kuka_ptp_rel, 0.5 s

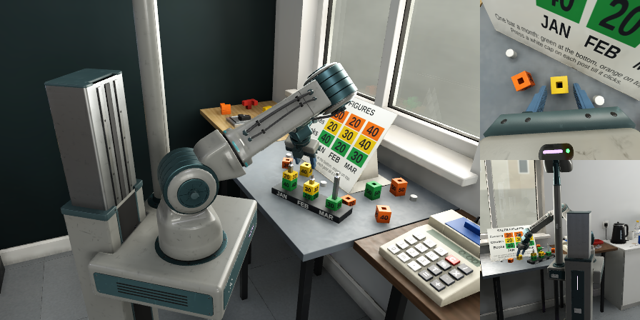R joints -34 62 56 98 -92 40 -114, 268 603 814, 15 44 -89, 94 -35 -1, 52. Torso joints 482. Base. Camera 342 -651 1414, -22 87 -43, 97 25 0

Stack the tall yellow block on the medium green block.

PTP_REL {A1 -2.18, A2 2.88, A3 -2.19, A4 -3.18, A5 -1.76, A6 -0.87, A7 0.81}
